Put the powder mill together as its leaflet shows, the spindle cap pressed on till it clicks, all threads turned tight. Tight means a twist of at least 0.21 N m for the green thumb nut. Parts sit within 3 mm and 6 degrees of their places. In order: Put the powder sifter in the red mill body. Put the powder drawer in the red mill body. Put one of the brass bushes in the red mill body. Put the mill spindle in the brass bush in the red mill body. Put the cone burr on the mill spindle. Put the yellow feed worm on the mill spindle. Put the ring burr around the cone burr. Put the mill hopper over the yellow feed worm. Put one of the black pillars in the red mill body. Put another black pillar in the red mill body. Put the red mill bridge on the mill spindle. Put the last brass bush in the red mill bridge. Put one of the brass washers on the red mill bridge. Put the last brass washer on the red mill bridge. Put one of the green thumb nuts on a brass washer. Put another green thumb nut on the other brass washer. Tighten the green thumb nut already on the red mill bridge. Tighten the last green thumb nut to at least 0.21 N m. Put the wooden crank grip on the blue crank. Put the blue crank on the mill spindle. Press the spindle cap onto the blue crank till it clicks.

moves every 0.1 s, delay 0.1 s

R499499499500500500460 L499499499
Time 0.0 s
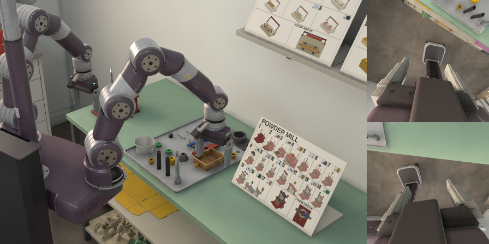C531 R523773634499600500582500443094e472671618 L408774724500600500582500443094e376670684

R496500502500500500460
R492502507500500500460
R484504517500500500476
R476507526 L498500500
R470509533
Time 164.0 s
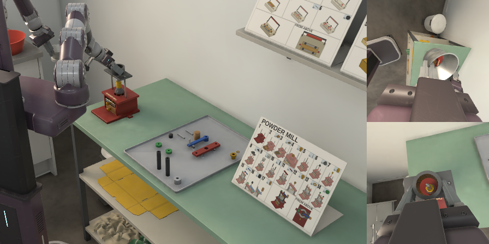C531 R421804865549577540563500422068e393707795 L348779858528593523573464559004e320670804

hold
R500504498
R500512498500500500500
R500519497
R500521497
R500522498
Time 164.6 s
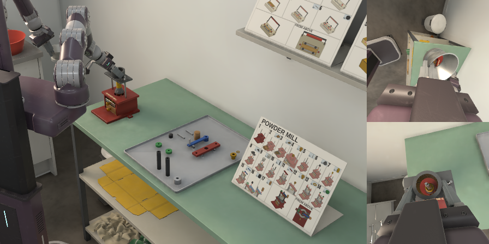C531 R421810865549578540563500422068e393711797 L348779858528593523573464559004e320670804

R499522498
R499523497
R499522497
R500521497
R500520498
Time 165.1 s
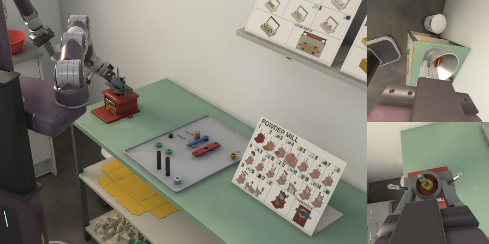C531 R421825865549578540563500422068e393725800 L348779858528593523573464559004e320670804

R500516498
R499510498501500499500
R499503497
R500501498500500500510
R501501498500500501505
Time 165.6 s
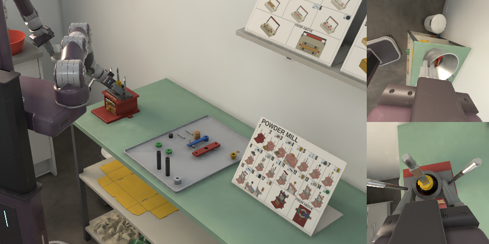C531 R421831865550577540563500422071e392730801 L348779858528593523573464559004e320670804

R501499497
R501492498500500500500
R500484498
R500471498
R500459498
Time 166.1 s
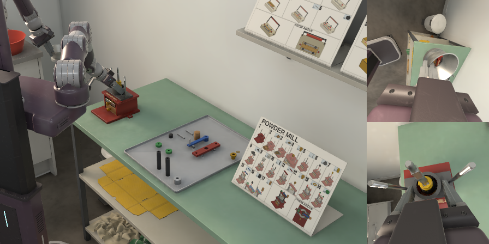C531 R421827865549577540563500422073e393724800 L348779858528593523573464559004e320670804

R502450497500500500500
R504446495500499500500
R508447490500497500500
R512451485500495499500 L502499499
R520460476501492499500 L507499499
